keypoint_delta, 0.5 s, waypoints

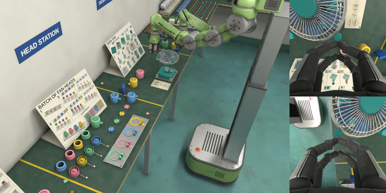R 299 983 1771, 0 100 0, -92 0 39, 0, tips 19 -6 146, 18 6 146, -18 6 146, -18 -7 146. L 95 982 1687, 0 100 0, -38 0 -93, 0, tips 18 5 146, 18 -7 146, -18 -6 146, -18 6 147. Base. Camera 1197, 2 64 77, 100 -3 0

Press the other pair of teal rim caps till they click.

R494511489499499502499499502t500502499i500497499m500498499r500502499 L509512496501499501501499501t500498499i500503499m500504498r500495498 B500500500
